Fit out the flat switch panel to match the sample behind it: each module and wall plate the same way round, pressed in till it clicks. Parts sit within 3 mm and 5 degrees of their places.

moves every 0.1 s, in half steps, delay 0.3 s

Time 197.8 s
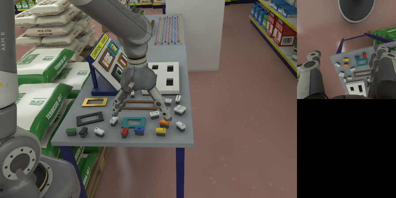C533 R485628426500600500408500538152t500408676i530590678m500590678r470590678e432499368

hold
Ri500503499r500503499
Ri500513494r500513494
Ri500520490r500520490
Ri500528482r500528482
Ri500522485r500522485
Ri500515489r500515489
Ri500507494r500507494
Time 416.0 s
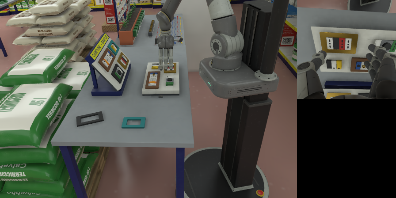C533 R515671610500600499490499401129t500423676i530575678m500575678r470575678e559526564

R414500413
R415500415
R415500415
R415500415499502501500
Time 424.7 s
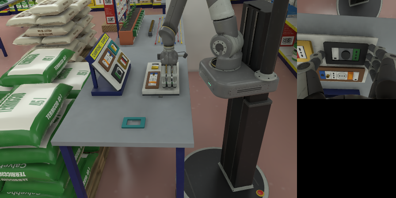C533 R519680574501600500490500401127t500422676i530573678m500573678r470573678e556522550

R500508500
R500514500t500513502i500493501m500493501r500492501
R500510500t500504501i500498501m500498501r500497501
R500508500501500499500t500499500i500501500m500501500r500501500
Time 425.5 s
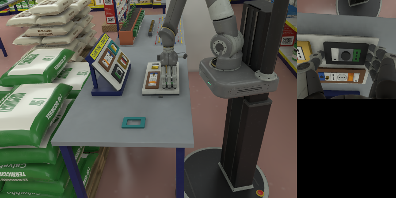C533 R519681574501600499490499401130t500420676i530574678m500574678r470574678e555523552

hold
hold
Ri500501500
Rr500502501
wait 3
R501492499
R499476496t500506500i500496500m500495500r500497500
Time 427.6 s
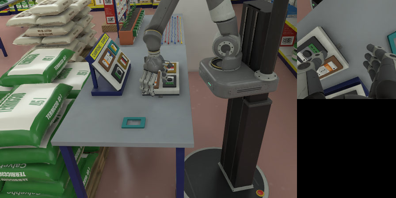C533 R497672540501600500432501427116t500428676i530568678m500568678r470569678e552521534

R442500402499558501500m500501500
R441500405499554501500
R444504408500548503500
R447510414500542503500
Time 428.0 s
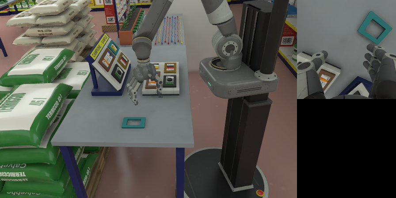C533 R484672518500600500406500467116t500429676i530569678m500568678r470569678e543524525

R462520437499526501500
R479528465
R491520487
hold
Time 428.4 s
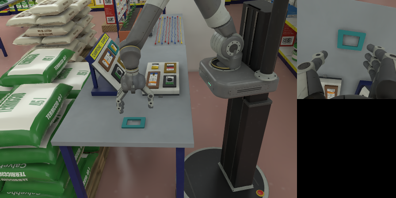C533 R471673497500600501400500505116t500429676i530569678m500569678r470569678e534529514

R500500500500500503500
hold
hold
hold
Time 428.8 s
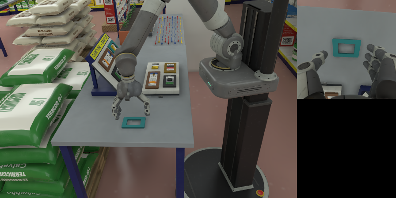C533 R468677492500600500400500509116t500429676i530569678m500569678r470569678e530533511

R500522503
R500544503
R499548501500502500500
R499540501
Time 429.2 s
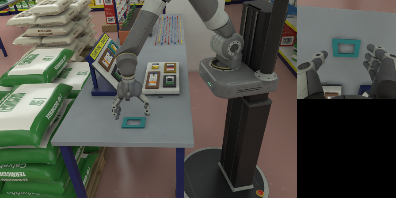C533 R468677492498600500400498509116t500429676i530569678m500569678r470569678e530532511

R500530500
R500520500t500504500i500496500m500495500r500496500
R500512500t500505500i500495500r500495500
R500506500i500495500m500494500r500495500
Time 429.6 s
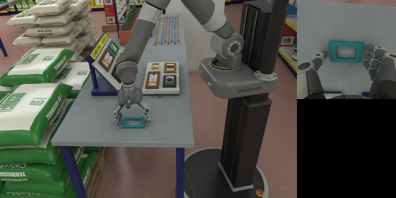C533 R468687493499600501401499510116t500429676i530569678m500569678r470569678e524537509

Ri500495500m500494500r500495500
Rt500504500i500494500m500494500r500495500
Ri500494500m500494500r500495500
Rt500500501i500494500m500499500r500494500
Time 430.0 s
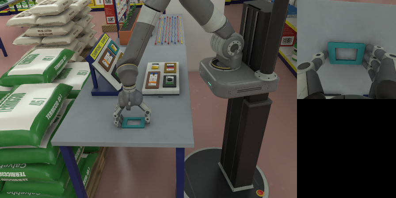C533 R468689492499600500401499510110t500431676i530566678m500564678r470565678e522539509

Ri500494500r500494500
Rt500505501i500498501m500497501r500498501
Rt500512501i500496501m500494501r500497501
Rt500519501i500493501m500491501r500494501
R501502501t500520500i500491500m500490500r500491500
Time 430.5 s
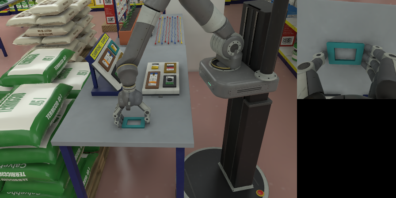C533 R468689492499600500401499510109t500430676i530560677m500562678r470561678e522539509

R500490500t500520500i500490500m500489500r500490500
R500472500
R501446504500496500500i500490500r500490500
R505428517500490500500
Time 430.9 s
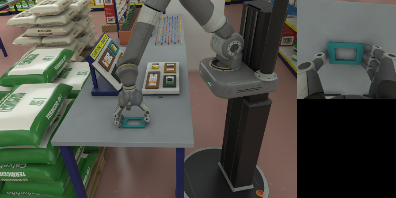C533 R468689493499600500401499510105t500433676i530561678m500561678r470561678e522539509

R513436553500480500500
R521454589499472499500
R524474610499466499500
R526490616501464499500
